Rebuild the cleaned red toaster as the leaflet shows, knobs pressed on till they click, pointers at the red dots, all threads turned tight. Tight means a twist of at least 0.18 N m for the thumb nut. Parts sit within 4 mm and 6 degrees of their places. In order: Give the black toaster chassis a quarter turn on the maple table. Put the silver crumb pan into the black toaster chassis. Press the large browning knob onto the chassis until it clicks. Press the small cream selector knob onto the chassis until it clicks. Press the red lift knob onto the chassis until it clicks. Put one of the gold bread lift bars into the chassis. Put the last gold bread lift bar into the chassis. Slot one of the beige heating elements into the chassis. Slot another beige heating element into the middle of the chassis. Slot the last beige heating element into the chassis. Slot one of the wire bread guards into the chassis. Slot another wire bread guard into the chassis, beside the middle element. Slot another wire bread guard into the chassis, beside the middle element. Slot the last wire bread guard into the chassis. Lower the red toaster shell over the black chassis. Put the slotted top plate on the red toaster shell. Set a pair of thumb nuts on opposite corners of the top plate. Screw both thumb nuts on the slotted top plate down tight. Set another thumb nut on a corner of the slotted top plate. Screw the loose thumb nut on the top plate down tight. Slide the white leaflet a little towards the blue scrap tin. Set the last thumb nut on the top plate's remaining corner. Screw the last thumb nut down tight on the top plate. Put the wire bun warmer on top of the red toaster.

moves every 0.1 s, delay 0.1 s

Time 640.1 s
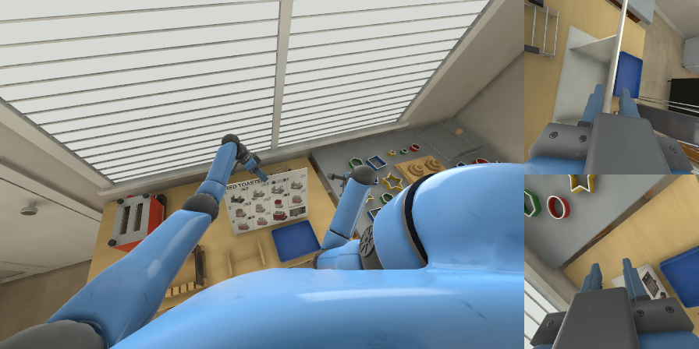C556 R593681350514595527481529406036e550653268 L502674363562573472521450416028e453620301

hold
hold
hold
hold
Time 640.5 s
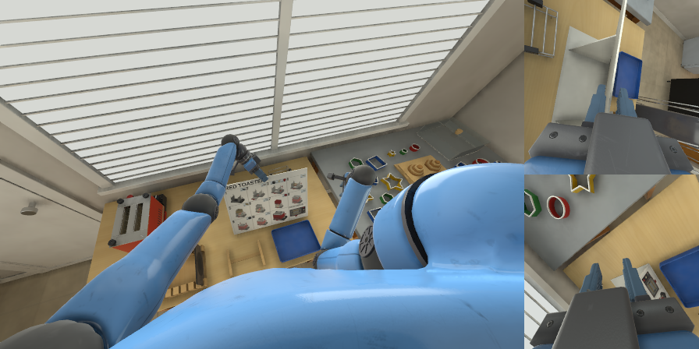C556 R593681350514595527481529406036e550653268 L502674363562573472521450416003e453620301

hold
hold
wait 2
L500496498
L501492496
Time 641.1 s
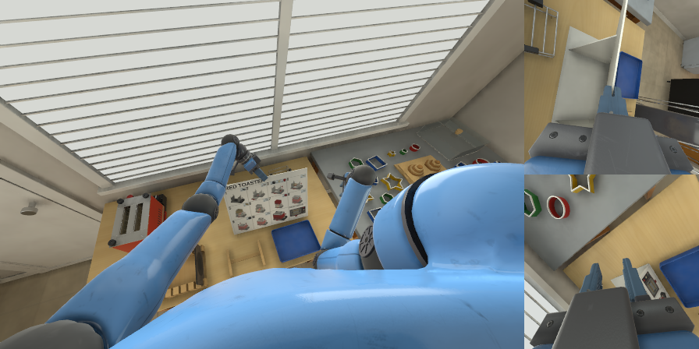C556 R593681349514595527481529406036e550653267 L502674362562573472521450416003e453620300

L502493492500499500500
L503497488
L503498486499499499500
L502498486499498499500
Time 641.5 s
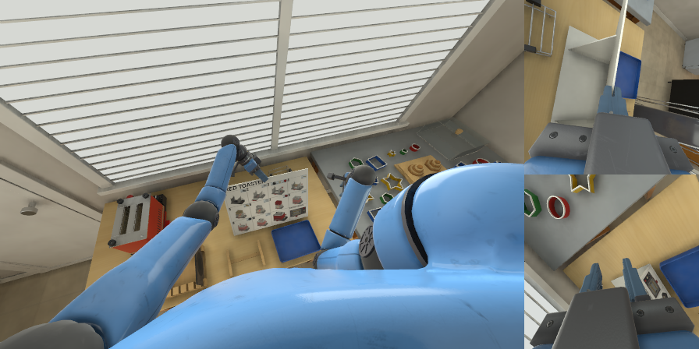C556 R593681349514595527481529406036e550653267 L503672359562574474522451416003e453626294

L501503490
L501507495499500500525
hold
L500501500
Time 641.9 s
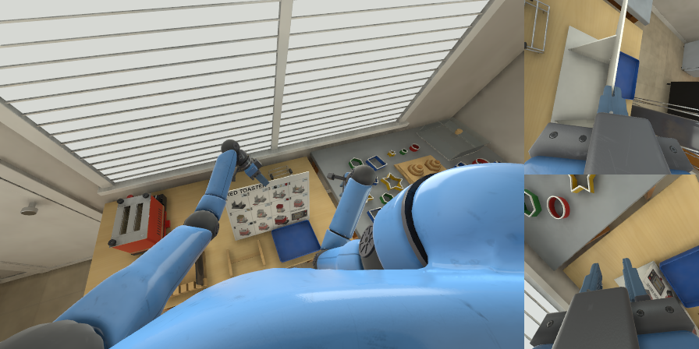C556 R593681350514595527481529406036e550653268 L504674355563573474523451416003e453629292

hold
hold
hold
L499499500
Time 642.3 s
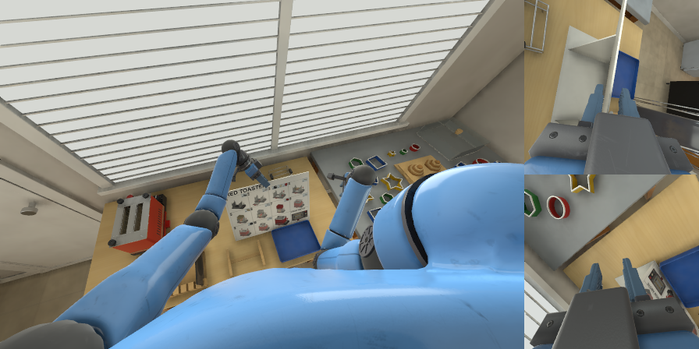C556 R593681350514595527481529406036e550653268 L504674355563573474523450417028e453629292

L494493502
L489487504
L486484506
L486484506
